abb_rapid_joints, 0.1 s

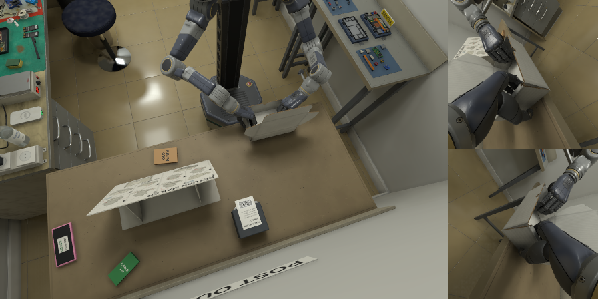R joints 47 59 -71 84 80 -67 -74, 563 -149 19, 42 -1 -91, 0 100 -1, 4, tips 15 45 123, 21 63 124, 5 63 125, -13 63 120, -27 63 109. L joints 27 48 -48 81 64 -77 -70, 566 67 22, 37 -4 -93, 2 100 -3, 47, tips 15 -17 124, 21 -80 125, 4 -77 125, -13 -77 121, -28 -80 110. Torso joints 528. Base. Camera 986 -416 983, -33 13 -94, 29 96 3
T_ROB_R: MoveAbsJ [47.1,59.0,-71.0,83.6,80.4,-66.8,-73.6], vmax, fine, tool0;
T_ROB_R: g_MoveTo 3.6;
T_ROB_R: Set_thumb [14.5,44.6,122.6];
T_ROB_R: Set_index [20.8,63.2,124.0];
T_ROB_R: Set_middle [4.5,63.2,124.7];
T_ROB_R: Set_ring [-13.0,62.7,120.1];
T_ROB_R: Set_little [-27.3,62.9,109.0];
T_ROB_L: MoveAbsJ [26.6,48.2,-48.5,80.7,63.9,-77.0,-69.7], vmax, fine, tool0;
T_ROB_L: g_MoveTo 46.8;
T_ROB_L: Set_thumb [15.2,-16.8,124.0];
T_ROB_L: Set_index [21.0,-79.7,125.1];
T_ROB_L: Set_middle [3.9,-77.5,125.0];
T_ROB_L: Set_ring [-12.5,-77.4,121.4];
T_ROB_L: Set_little [-27.9,-79.7,109.7];
Set_torso [528.1];
Set_base [0.0,0.0,0.0];

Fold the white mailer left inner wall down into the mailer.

T_ROB_R: MoveAbsJ [46.9,58.7,-71.4,82.9,80.1,-66.7,-73.9], vmax, fine, tool0;
T_ROB_R: g_MoveTo 0.0;
T_ROB_R: Set_thumb [16.7,70.0,109.2];
T_ROB_R: Set_index [21.1,50.7,119.7];
T_ROB_R: Set_middle [4.6,56.4,122.1];
T_ROB_R: Set_ring [-12.1,57.9,118.5];
T_ROB_R: Set_little [-27.1,62.4,108.9];
T_ROB_L: MoveAbsJ [26.6,48.3,-48.4,80.5,64.0,-77.0,-69.8], vmax, fine, tool0;
T_ROB_L: g_MoveTo 41.1;
T_ROB_L: Set_thumb [15.2,-20.3,124.9];
T_ROB_L: Set_index [21.0,-79.7,126.2];
T_ROB_L: Set_middle [3.9,-75.9,125.1];
T_ROB_L: Set_ring [-12.6,-73.1,121.4];
T_ROB_L: Set_little [-27.9,-76.8,109.7];
